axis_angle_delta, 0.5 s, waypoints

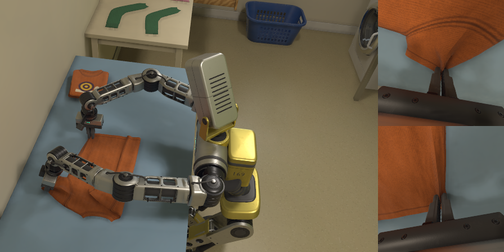R 574 -159 14, 1 0 -100, 100 1 1, 5. L 674 147 17, 32 0 -95, -1 100 0, 5. Base. Camera 183 1096 1368, -2 -72 -70, -99 -6 10

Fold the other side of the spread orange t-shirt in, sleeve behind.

right position: -0.2 0.0 -0.5; rotation: -0.46 0.88 0.11 0.5; gripper: 0.6
left position: 0.0 0.1 -0.4; rotation: -0.21 0.98 -0.03 0.4; gripper: 0.7
base: 0.0 0.0 0.0
